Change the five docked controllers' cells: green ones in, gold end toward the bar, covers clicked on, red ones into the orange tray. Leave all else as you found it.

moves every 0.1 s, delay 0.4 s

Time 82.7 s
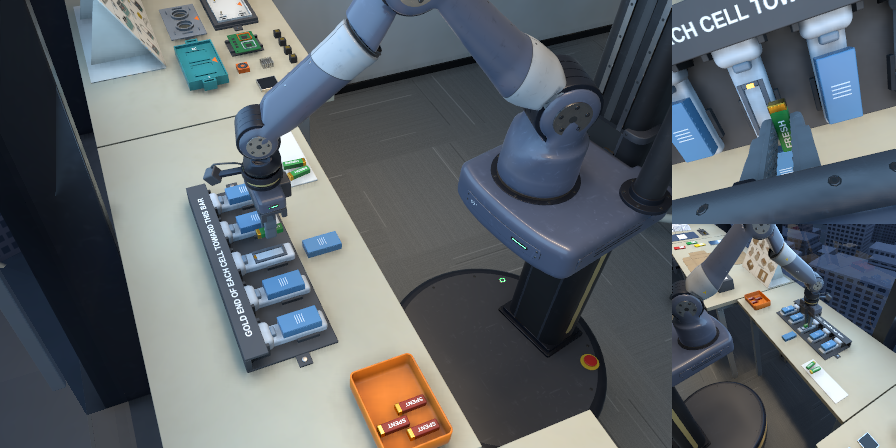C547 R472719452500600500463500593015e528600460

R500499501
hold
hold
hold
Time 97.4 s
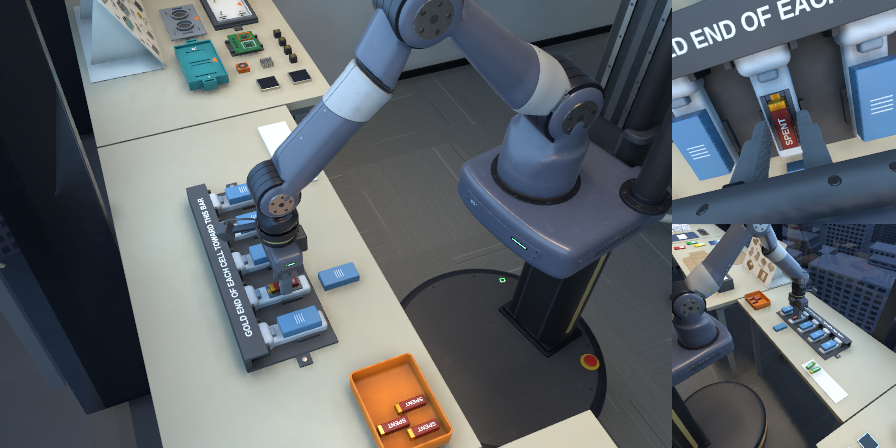C547 R480726426500600500462500593027e530602446

hold
R500500501
hold
hold
hold
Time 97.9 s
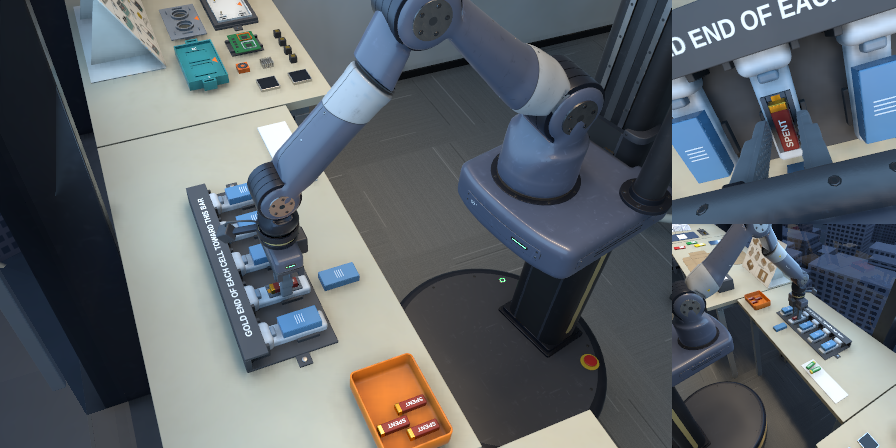C547 R480726426500600500462500593027e529603446

R501491500
R504483496
R514481483
R524484469
R533490458
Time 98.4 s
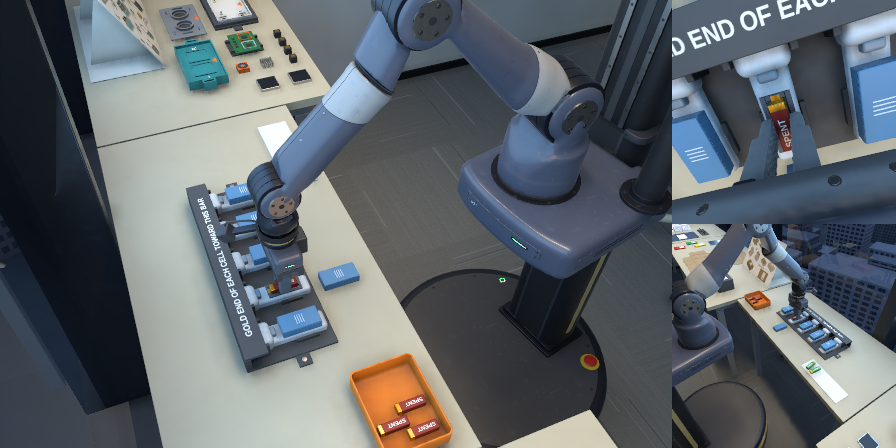C547 R480726426500600500462500593015e529603446

R538497452
R539499448
R539499449
R540499449
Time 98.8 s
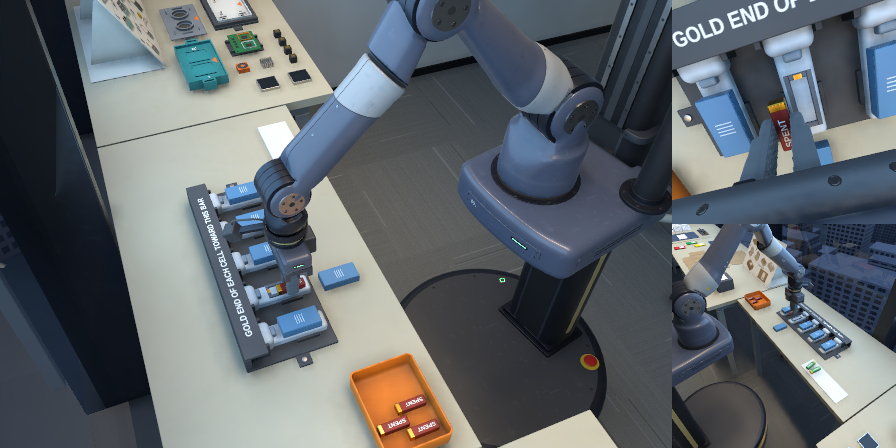C547 R485720418499600500462500593015e535598443

R539500450
R537501453500501500500
R533502457
R523505470
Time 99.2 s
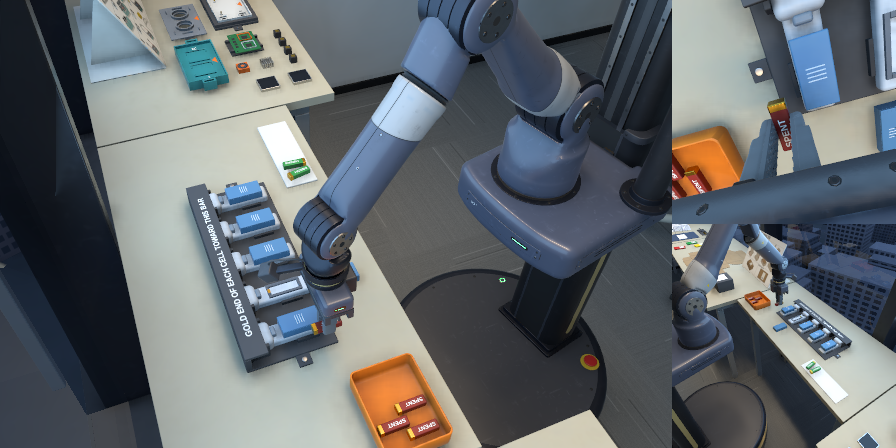C547 R502719397499600500463500593015e544596431

R513508484
R505505495
hold
R500499501
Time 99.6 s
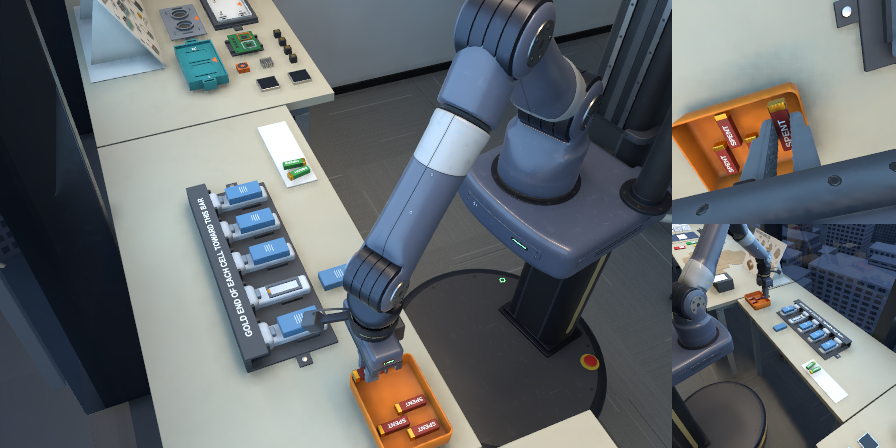C547 R518719376499600501463499593015e553598419

hold
R500501501
R501507502
R501513503
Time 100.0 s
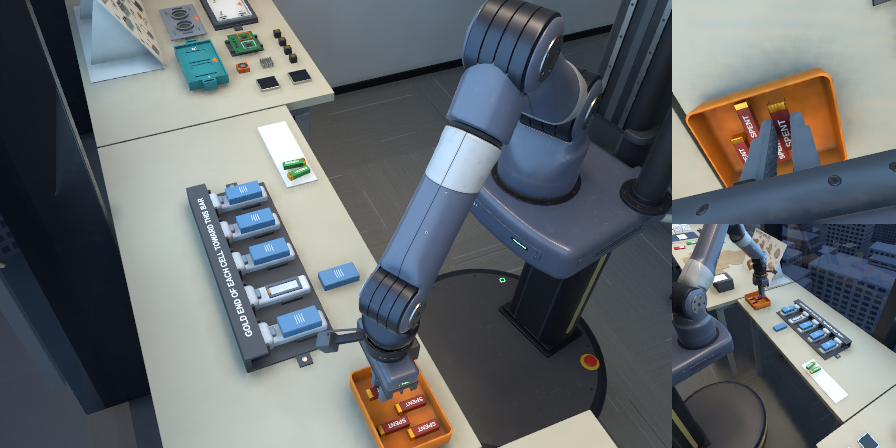C547 R521722371500600500463500593015e555600416

R501517502
R500518501
R500514501
R500508501
hold
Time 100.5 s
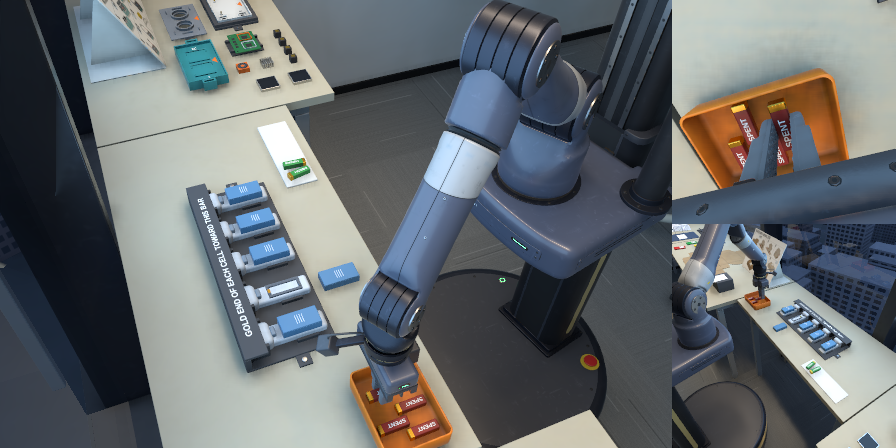C547 R522724372500600500463500593015e554602415

R500500501
hold
hold
R500499501500500500510
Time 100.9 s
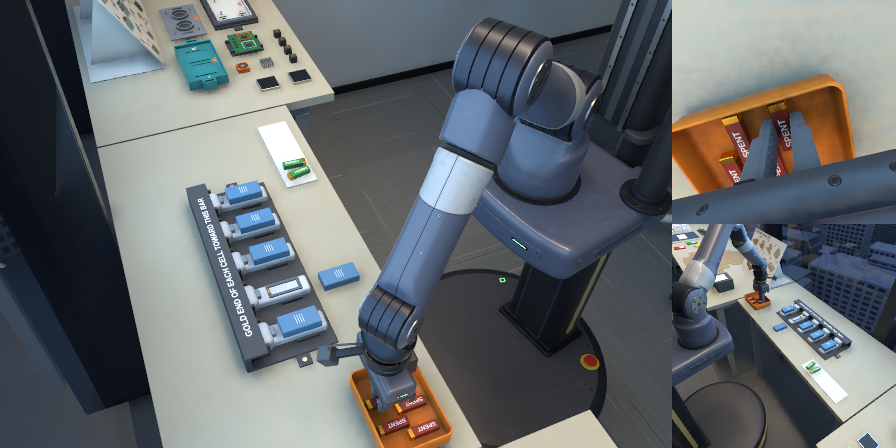C547 R521731372500600500463500593015e552606413

R500499501500500500507
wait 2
R501494501
R501485501
R499478505
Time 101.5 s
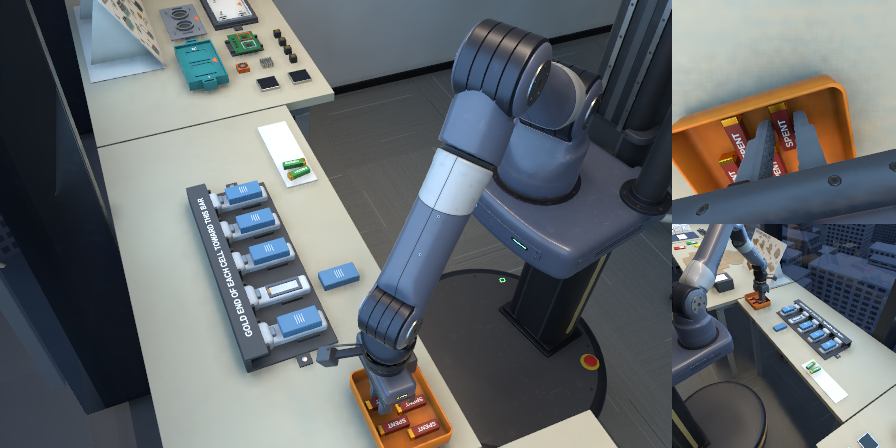C547 R521731372500600500463500593021e552606413

R497475513
R493479527
R488487545
R484495557500499500500
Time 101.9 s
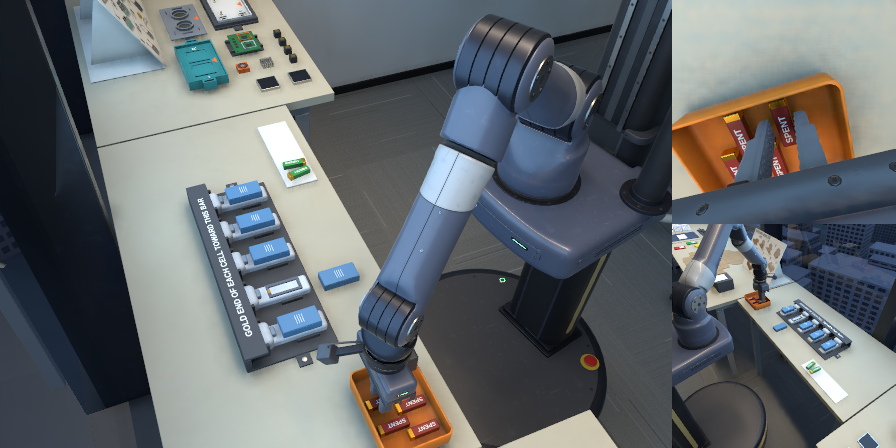C547 R521729372500600500463500593022e553604414

R483498561500498500500
R483499562500498500500
R484500562500497500500
R484500562500497500500
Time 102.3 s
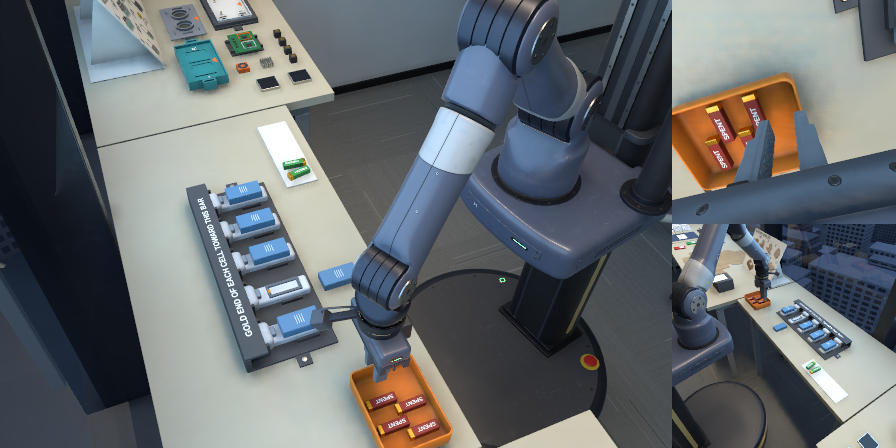C547 R518721383500600500463500593022e553596422

R484499561500497500500
R483499561500497500500
R483500562501497500500
R483500561501497500500
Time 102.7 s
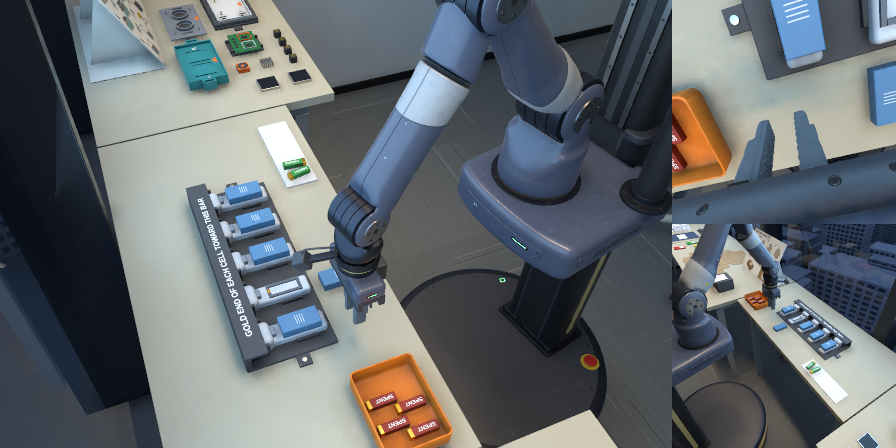C547 R510720410500600499460500592022e547591436

R483500561501497500500
R483500561500497500500
R483500561500497500500
R483499562501497500500
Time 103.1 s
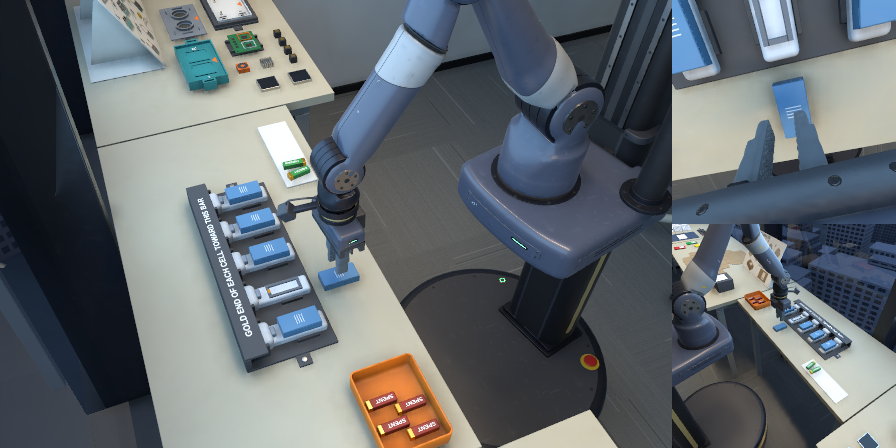C547 R503720436500600499456501590022e541589451

R483499561501497500500
R483500562501497500500
R483501561500497500500
R483503558500497501500
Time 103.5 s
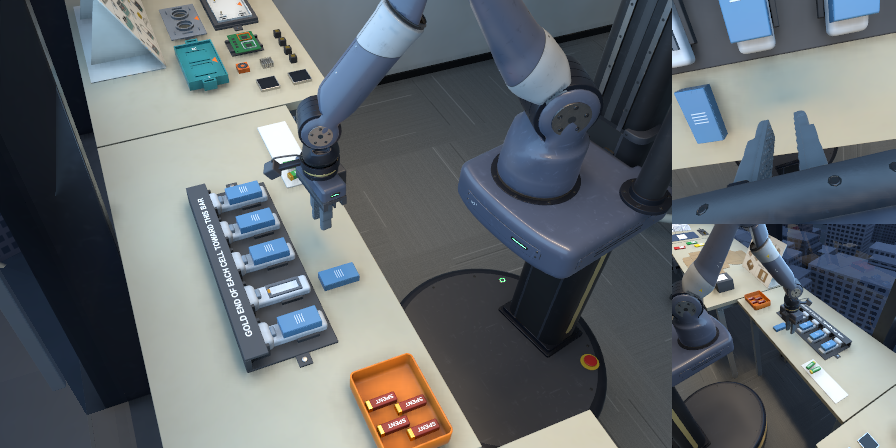C547 R495720463500600499452501588022e537589467

R486507551
R490512538501499500500
R495515519501499500500
R498512506
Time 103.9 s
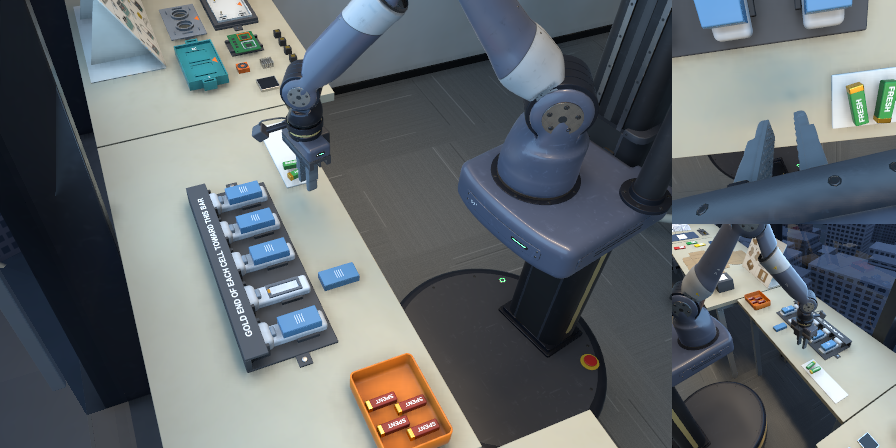C547 R487720489501600499448501585022e534593482

hold
R500501500
hold
hold
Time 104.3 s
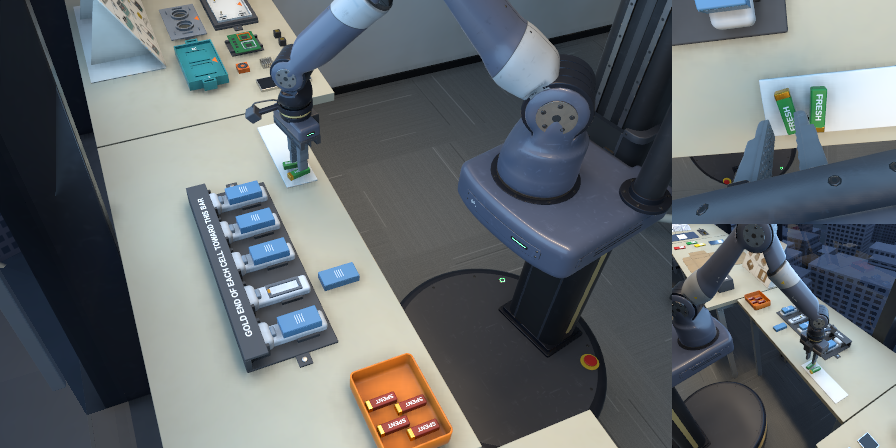C547 R483725505500600499446501584022e530599492

R501499499
hold
R501499498
hold
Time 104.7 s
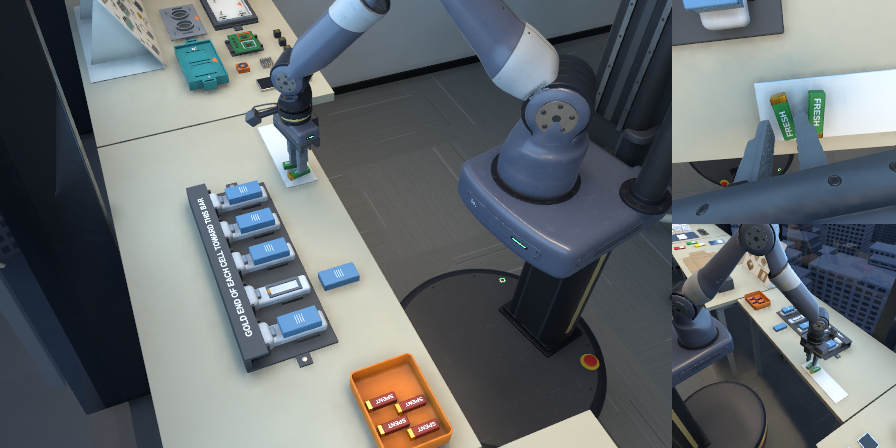C547 R482727506500600500446500584022e529600492

hold
hold
R496504499
R493508498500499500500
R495510498
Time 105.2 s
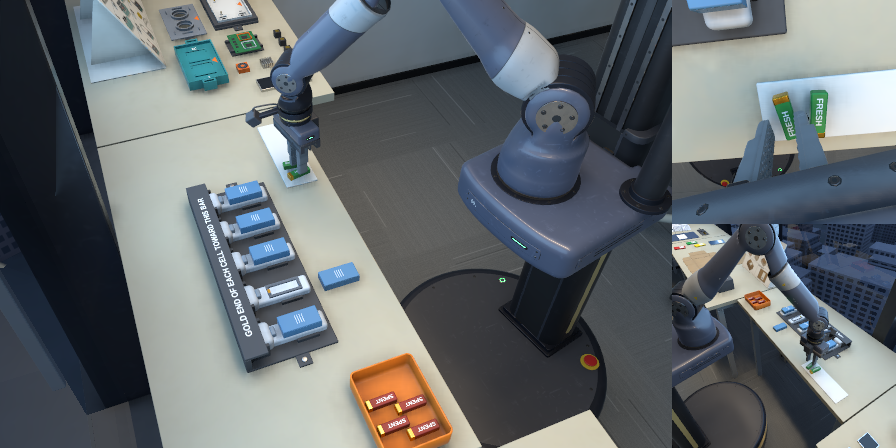C547 R483727505500600500446500584022e529600492

R498508499
R501506500
R501503500
hold
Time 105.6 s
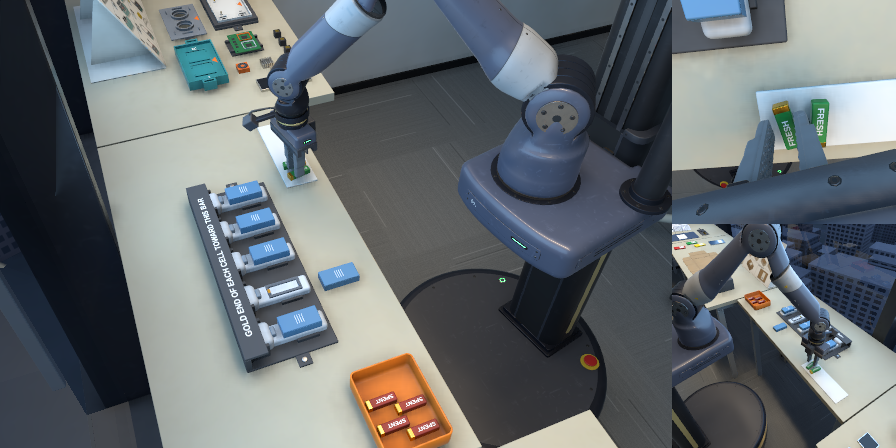C547 R481729505500600500445500584022e528602492

R500499500500500500488
hold
hold
hold
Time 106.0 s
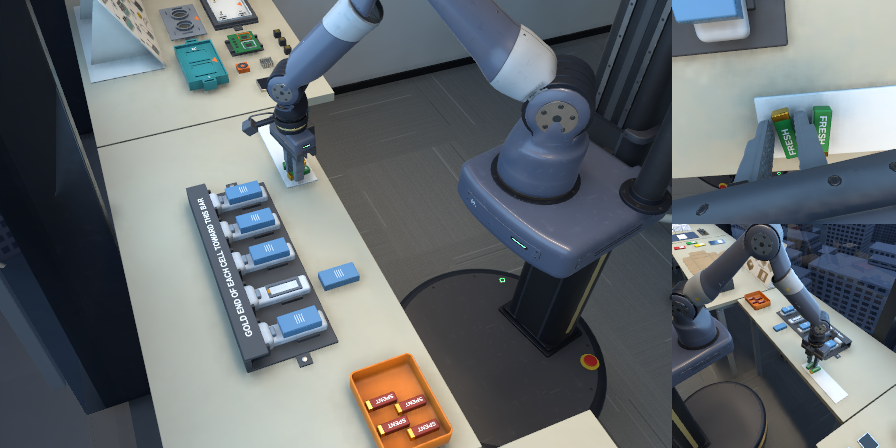C547 R480731505500600500445500584022e526604492

R501498500
R501491500
R501483499
R500475493
R500471484500501500500
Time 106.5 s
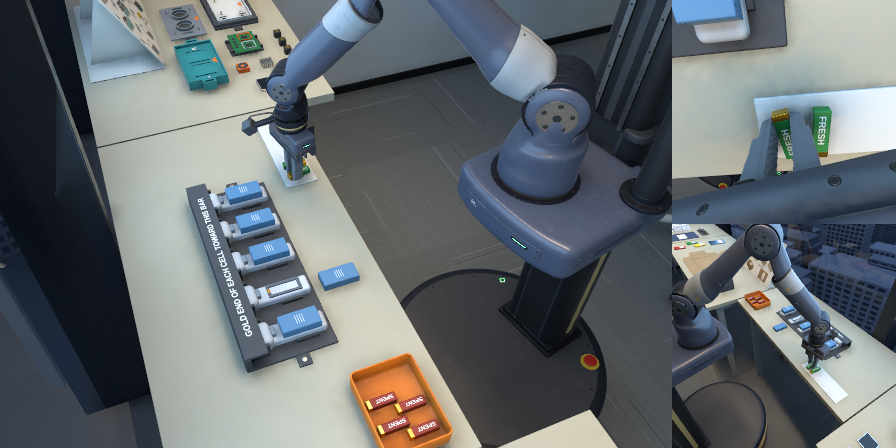C547 R480731505500600500445500584015e526604492

R499478468
R498489452500502500500
R498497443500504500500
R497499440500504500500
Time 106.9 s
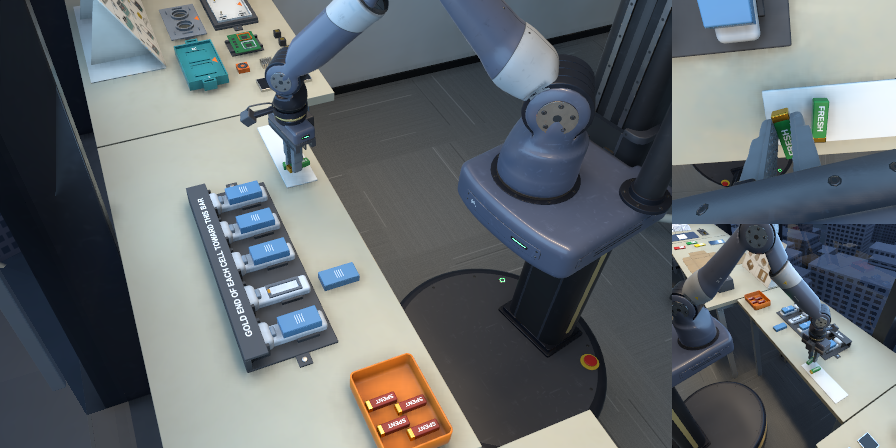C547 R480723503500600500445500584015e529599491

R498500441500504500500
R498500441500505500500
R498499441499505500500
R497499441499504500500
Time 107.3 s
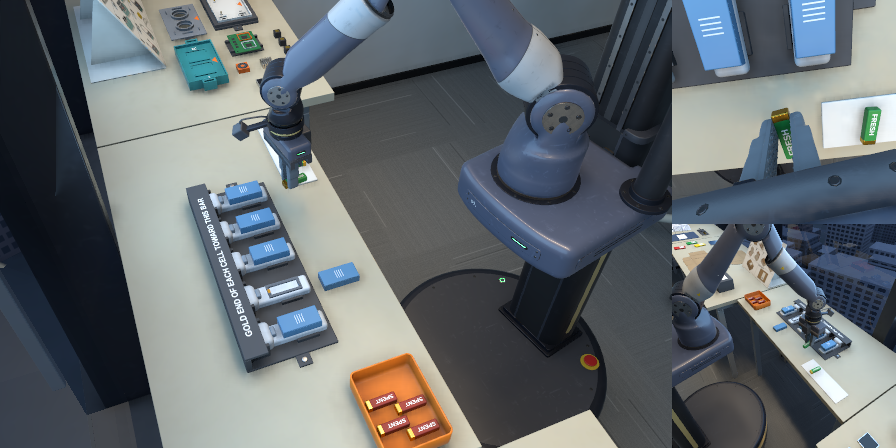C547 R480719482500600500449500586015e532595479

R497500441500504501500
R498500442500505500500
R498501445499505500500
R498502452499504500500
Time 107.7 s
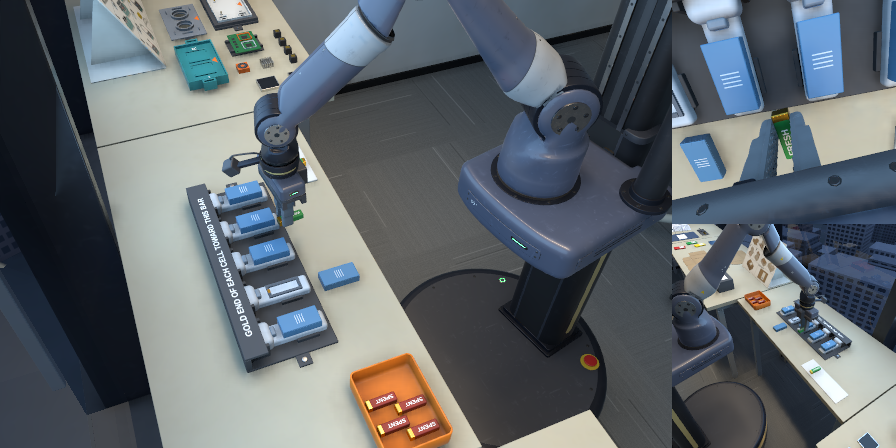C547 R479719456500600500455500589015e531595465

R499506468
R500507483500501501500
R500505494
hold
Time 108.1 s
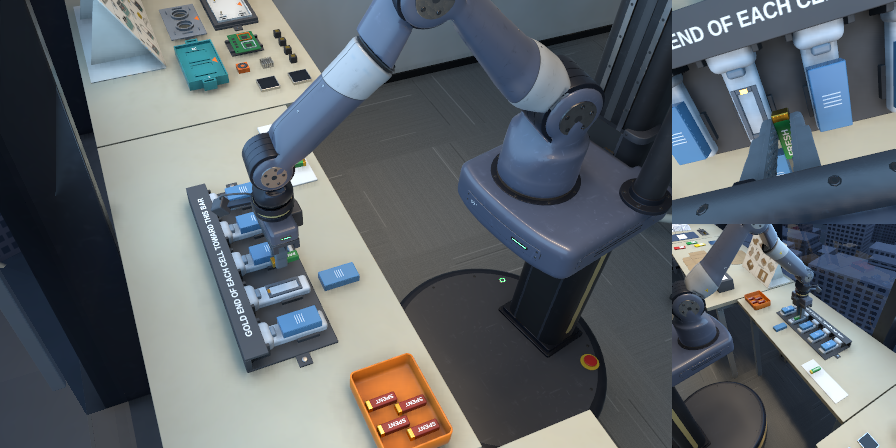C547 R478719431500600500461500592015e531598451

R500499501499500500500
hold
hold
hold
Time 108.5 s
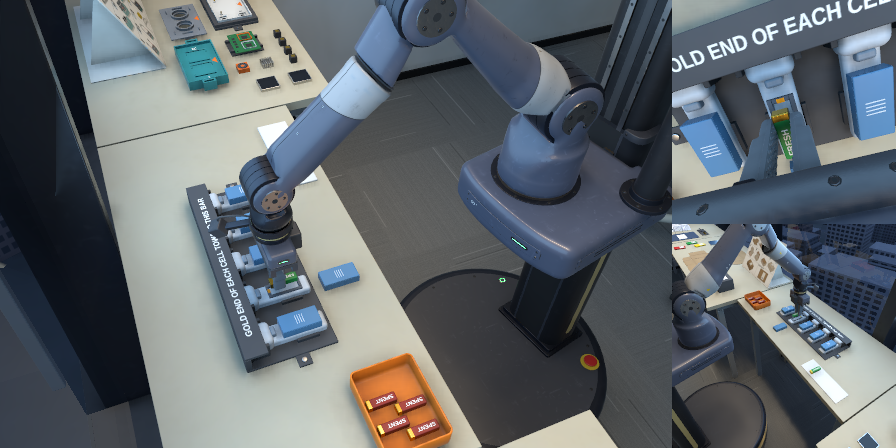C547 R477722424500600500463499593015e530602446

R501499501
R501499502
R500499503
hold
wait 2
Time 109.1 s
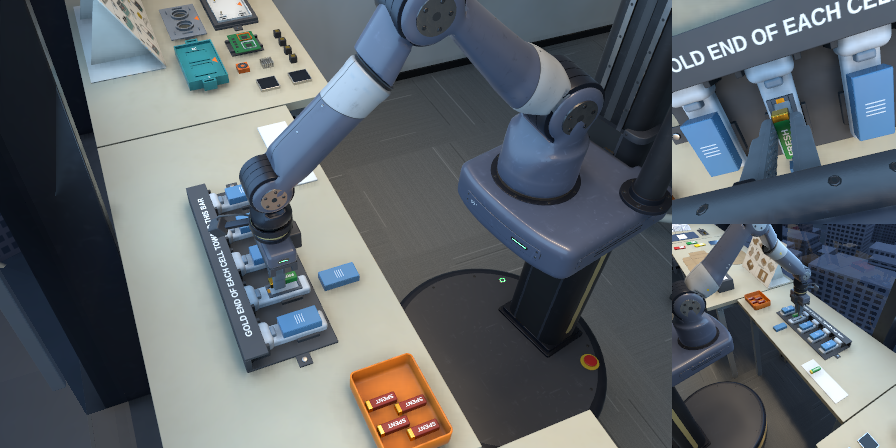C547 R477722424500600500463500593015e530601446

R502505500
R502509500
R501509500
R501506500
R501505500
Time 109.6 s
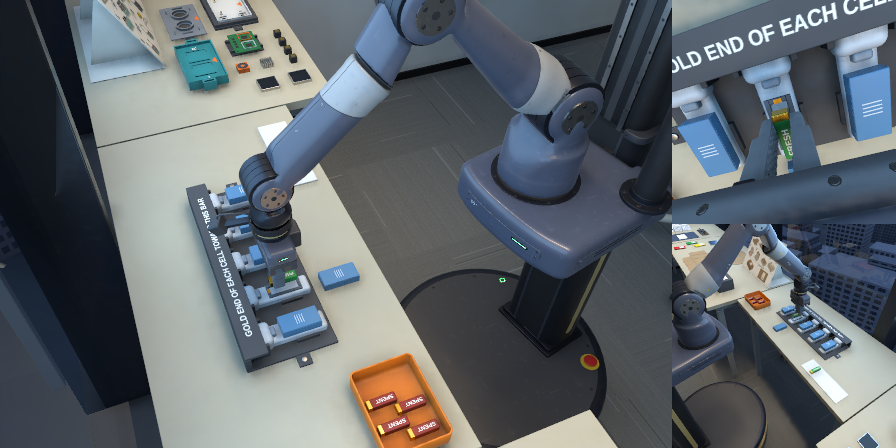C547 R477722425500600500463500593015e530601446

R501504500
hold
hold
R501500501500500500510
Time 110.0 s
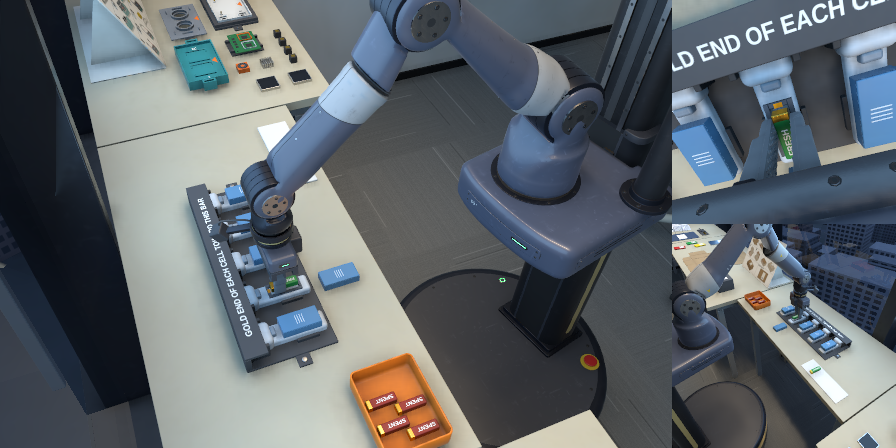C547 R477726425500600500463500593015e529604445

R501500501500500500509
R500500501
hold
R501498501
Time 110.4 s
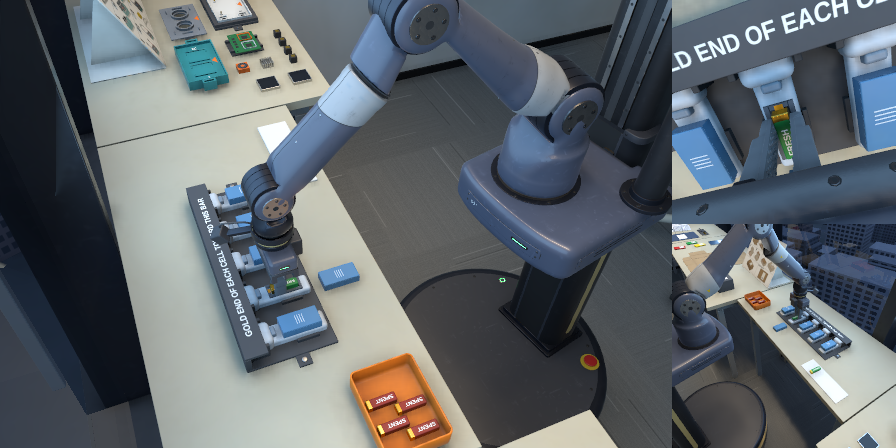C547 R478727425500600500463500593015e528604445

R501492501
R504486501
R516484506
R530486512500500500523
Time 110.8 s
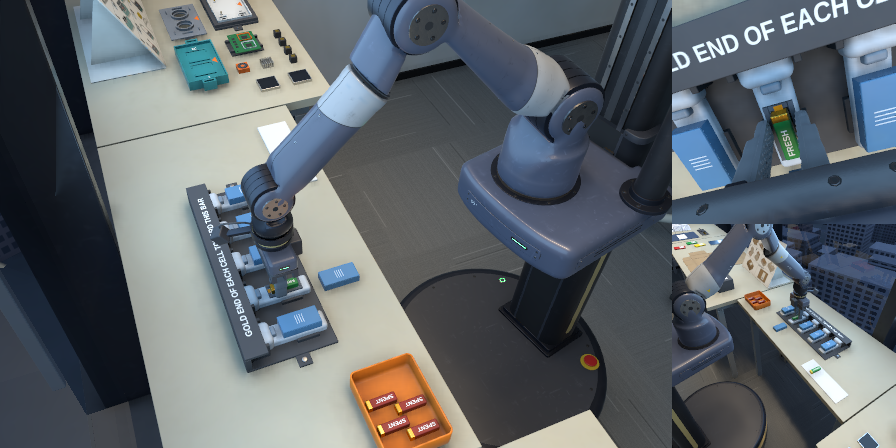C547 R477727425500600500463500593024e528604445

R542492517
R548498519
R545506518
R535512514
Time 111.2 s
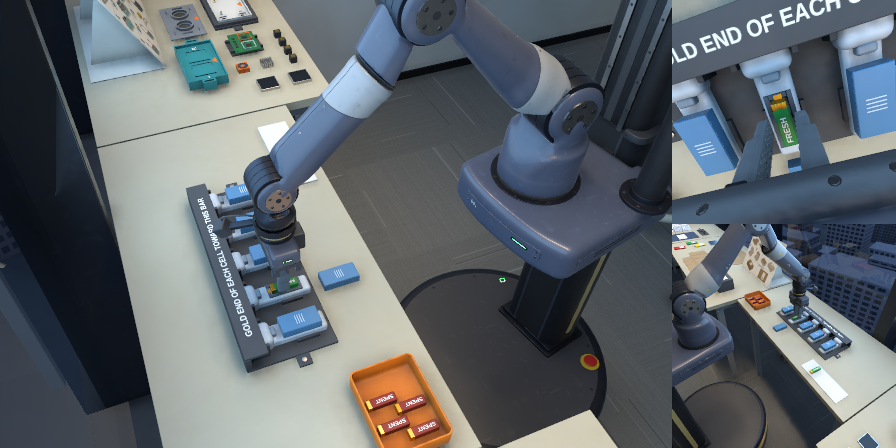C547 R480722426500600500463500593024e531600446

R521515509
R508514503
R502509501
hold
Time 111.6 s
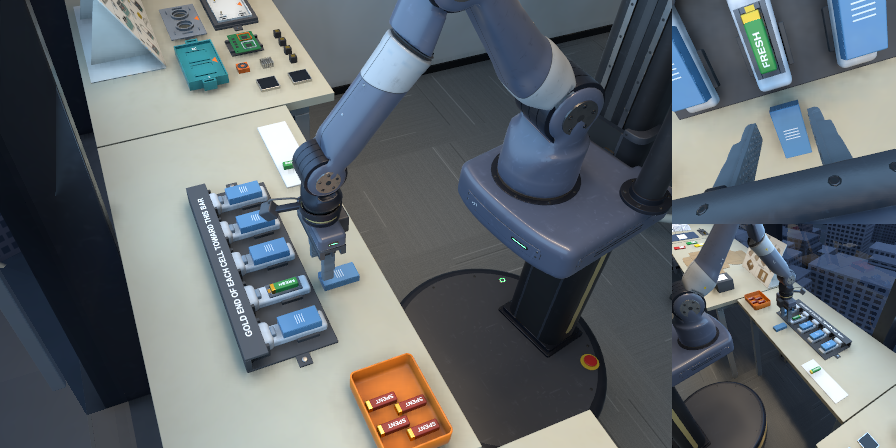C547 R499722433499600500463500593047e539591450

hold
R500502501
R500506501
R501512501
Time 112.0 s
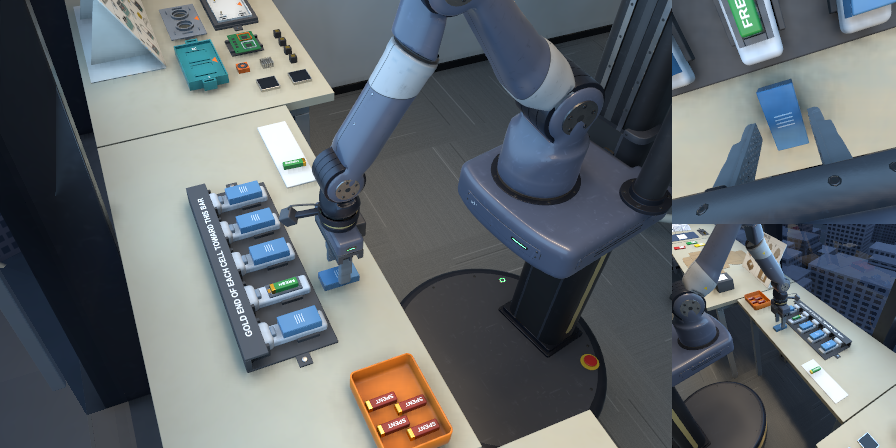C547 R504727435500600500463500593047e538593449

R501514500
R501510500
R501504500
hold
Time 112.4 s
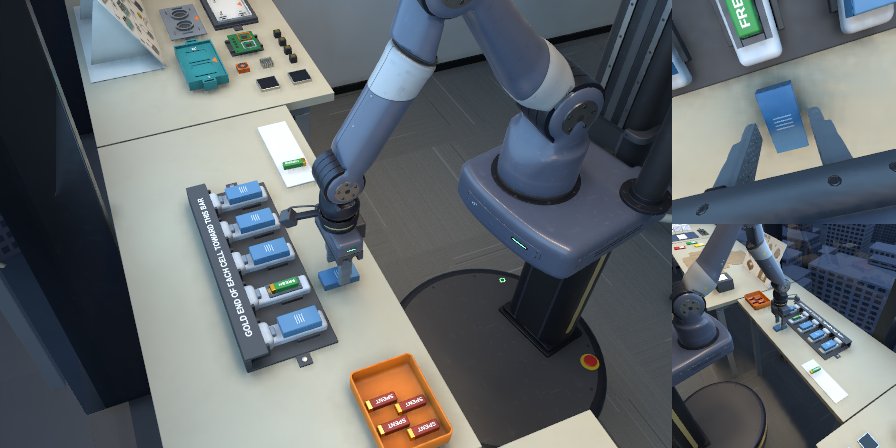C547 R504729436500600500463500593047e537594449

R500500501
R500499501500500500477
hold
hold
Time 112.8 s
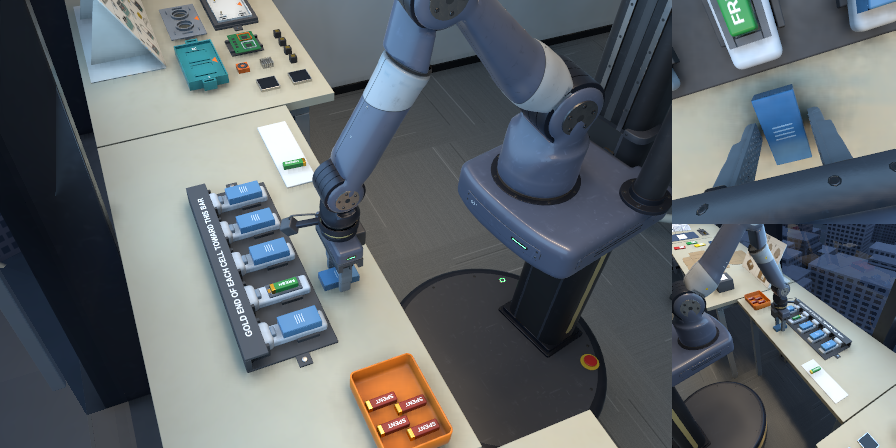C547 R504733436500600500463500593047e534597448

hold
hold
hold
R500498500
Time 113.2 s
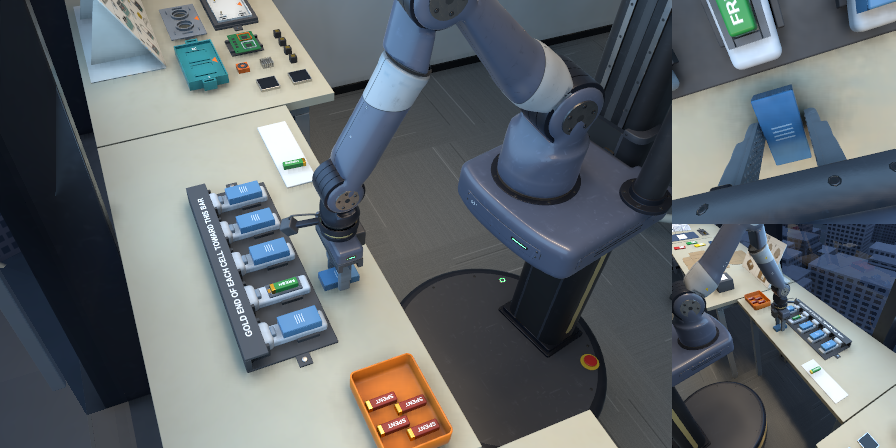C547 R504733436500600500463500593041e534597448

R500491500
R500483500
R498474500
R492469497
R476476491
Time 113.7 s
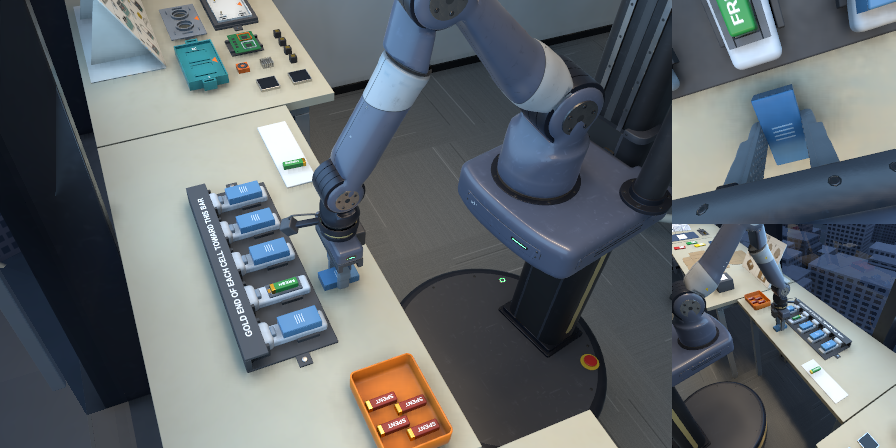C547 R504733436500600500463500593034e534597448

R461487485
R454497483
R455501483
R468504488
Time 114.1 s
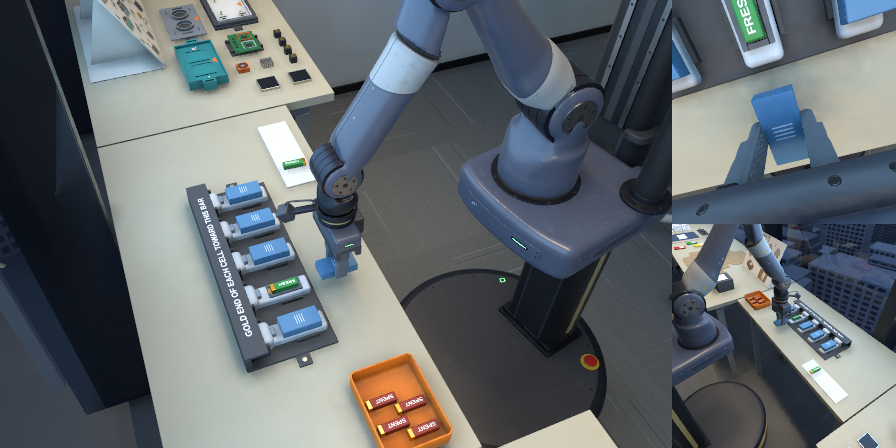C547 R503723435500600500463500593034e540591450

R482504493
R493503497
hold
hold
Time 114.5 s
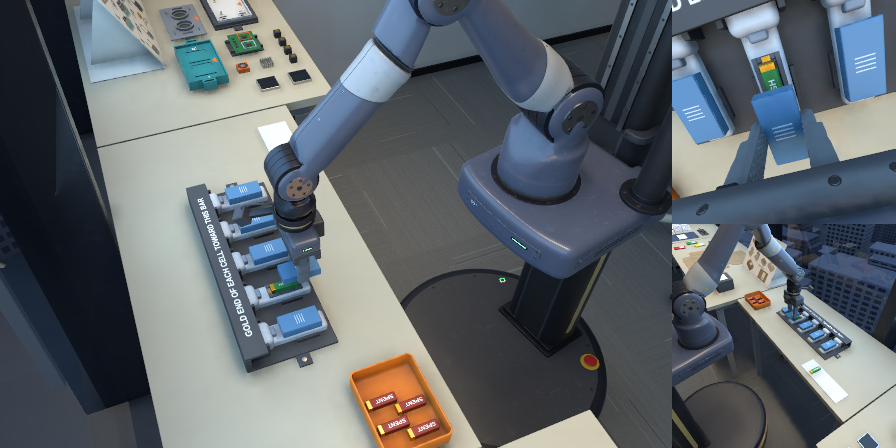C547 R485720428501600500463500593034e534597448

hold
R501505501
R502510501
R501511501
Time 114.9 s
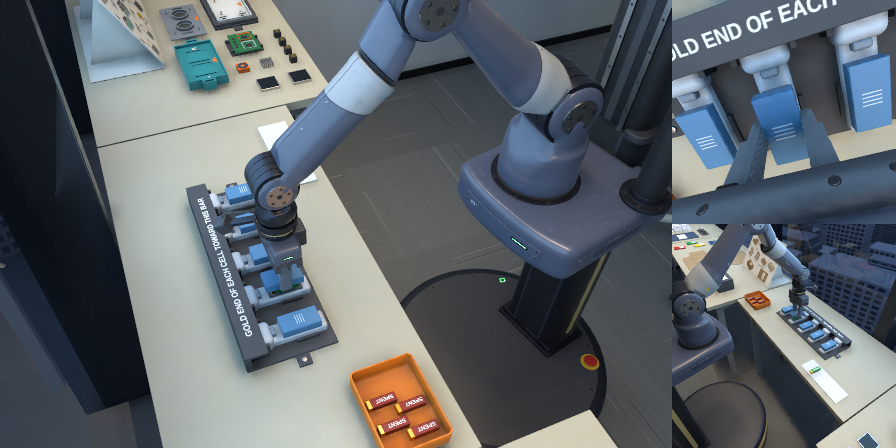C547 R479721425500600500463500593034e531600446

R501508501
R501508501
R501508501
R500508501
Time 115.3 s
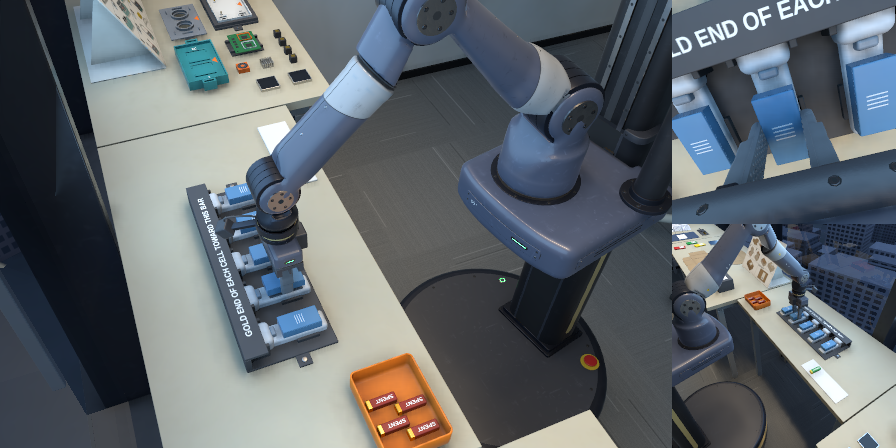C547 R480724426500600500463500593034e530601446

R500511501
R500513501
R500515501
hold
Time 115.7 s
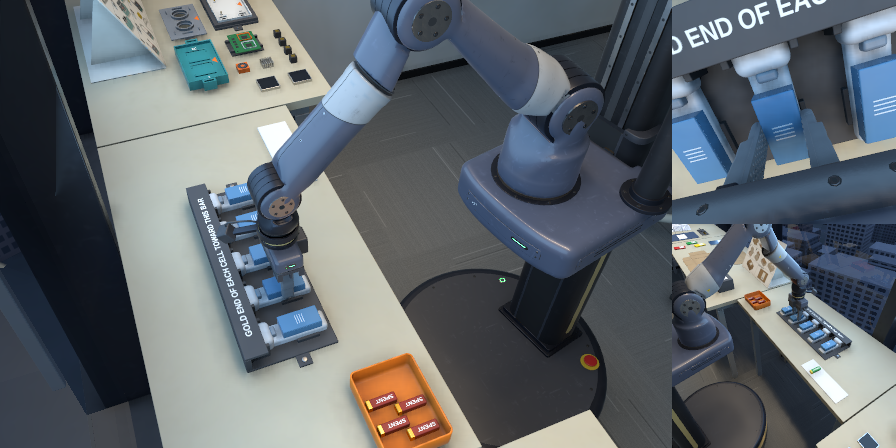C547 R480727426500600500463500593034e529603446

R500514501
R500508501
R500503501
R500502501
hold
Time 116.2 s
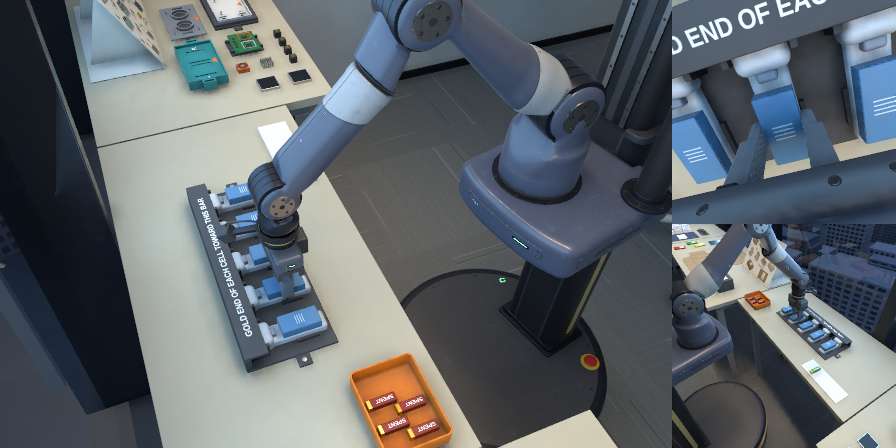C547 R480727426500600500463500593034e529604445

hold
R500500500
hold
hold
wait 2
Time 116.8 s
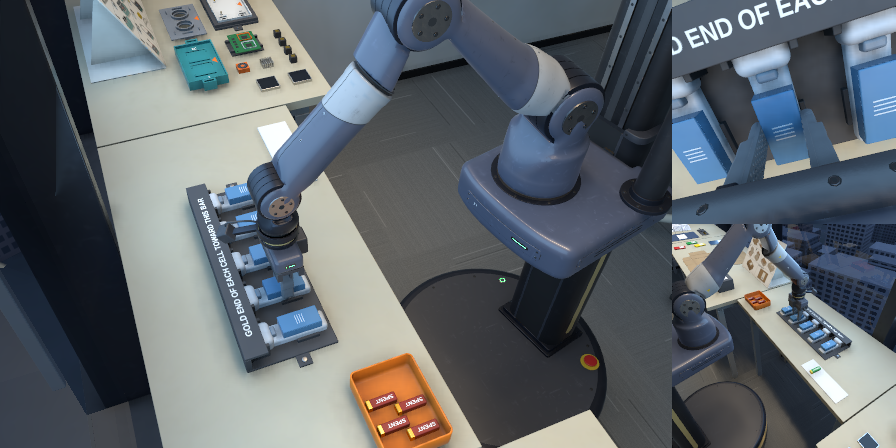C547 R480727426500600500463500593034e529603446

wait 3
R501499501500500500513
hold
hold
R500500500
R500498500
R501493500
R502487498
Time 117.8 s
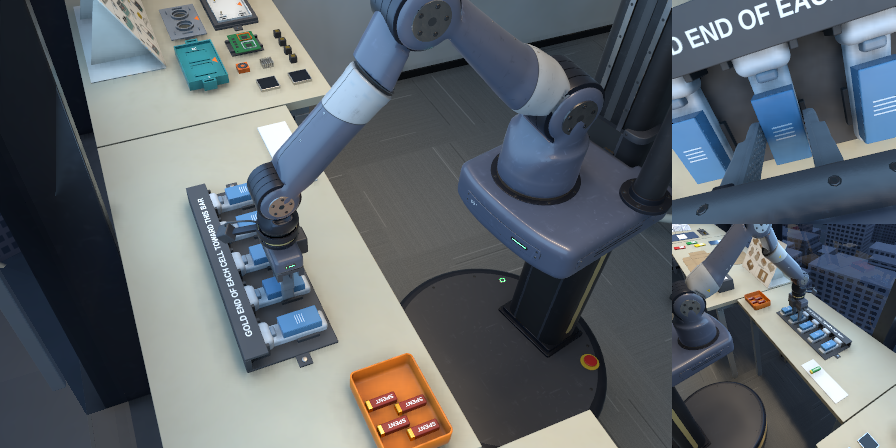C547 R480727426500600500463500593043e529603446

R506485488
R510486476
R515492464
R517499459
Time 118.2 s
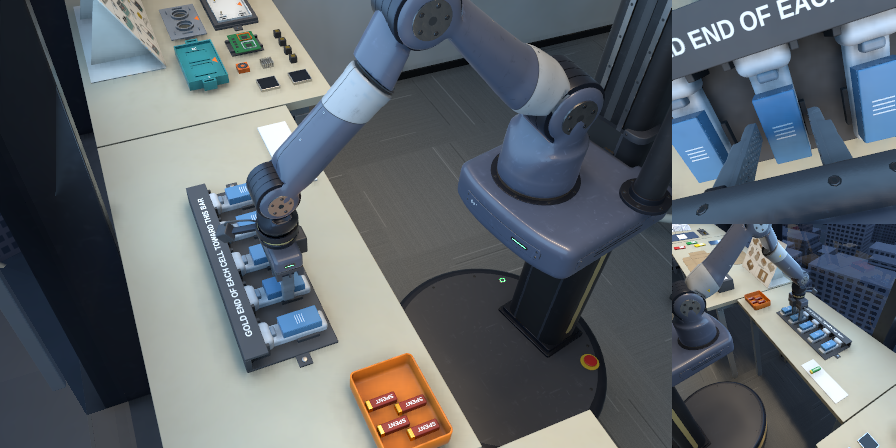C547 R480726426500600500463500593047e529602446

R513504468
R508508480
R504513492
R501515499
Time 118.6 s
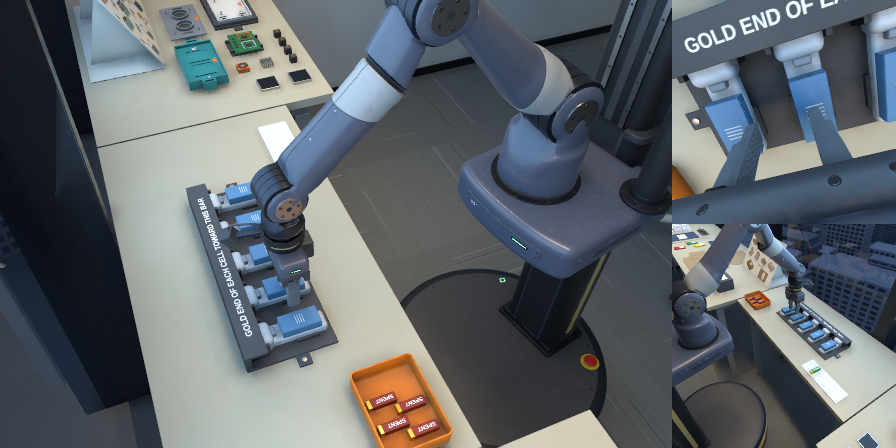C547 R484720416500600500463500593047e534600441

R501510501
R500503501
hold
R500500501500500500477
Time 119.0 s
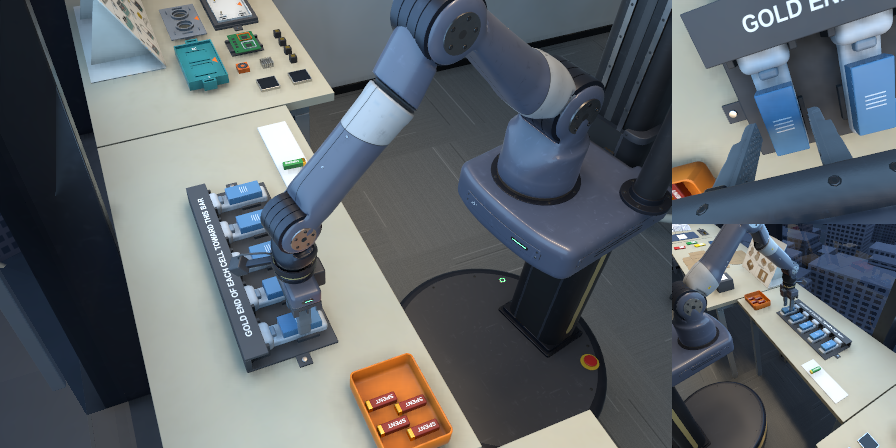C547 R488724406500600500463500593047e535602435

hold
hold
hold
hold
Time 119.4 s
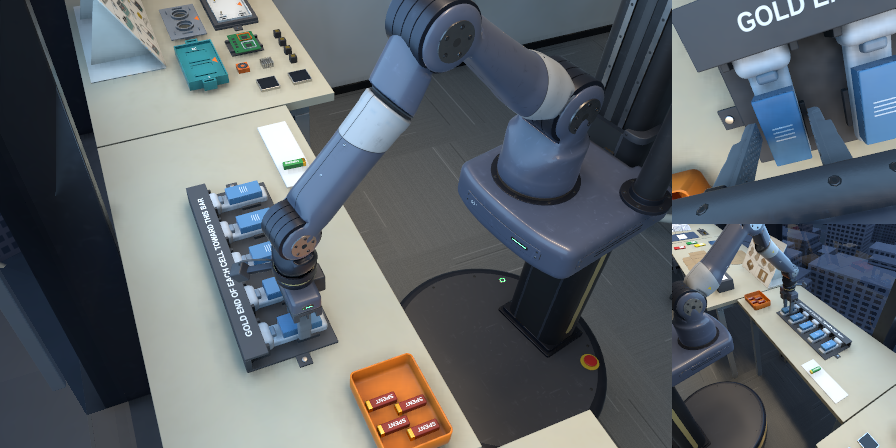C547 R488727406500600500463500593047e534604434

hold
R501494501
R501489501
R502482501
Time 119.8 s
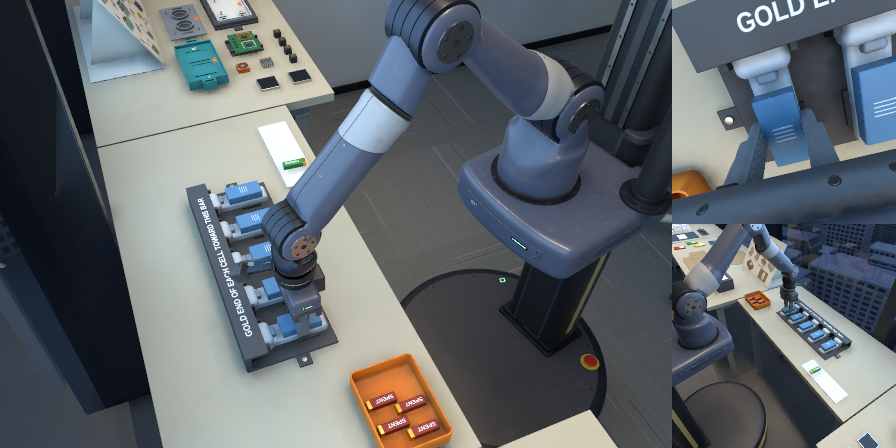C547 R487727406500600500463500593034e534604434

R508478503
R523483509
R538491515
R547498518
R548503518
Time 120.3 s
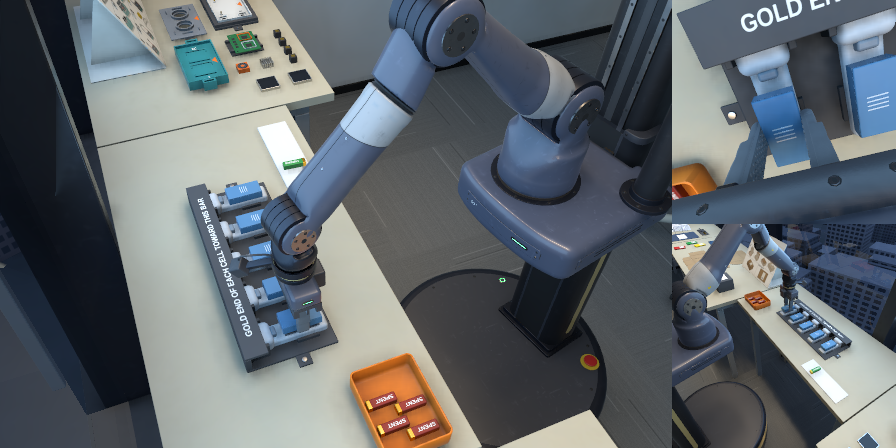C547 R488724406500600500463500593034e535602435

R536515514
R521525509
R508528504
R502524502
